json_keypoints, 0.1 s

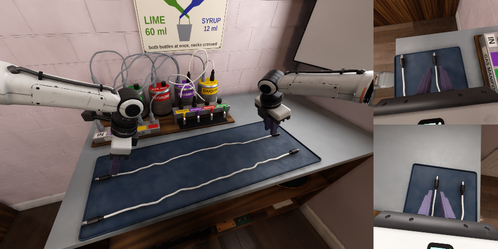R 565 -431 57, 8 -42 -91, -98 -17 0, 24. L 442 209 57, -8 41 -91, 98 20 0, 24. Base. Camera 154 -9 472, 76 -8 -65, -11 -99 0
{"right": {"points": [555.8, -381.3, 165.6, 586.5, -427.6, 57.0, 543.3, -435.3, 56.9]}, "left": {"points": [452.4, 159.7, 165.6, 463.8, 213.7, 56.8, 420.9, 205.1, 56.9]}, "base": [0.0, 0.0, 0.000]}

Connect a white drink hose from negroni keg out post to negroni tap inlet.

{"right": {"points": [557.0, -389.4, 164.6, 589.1, -435.6, 56.0, 542.9, -443.7, 56.0]}, "left": {"points": [449.7, 166.9, 164.6, 463.0, 221.0, 55.8, 417.1, 212.3, 55.9]}}
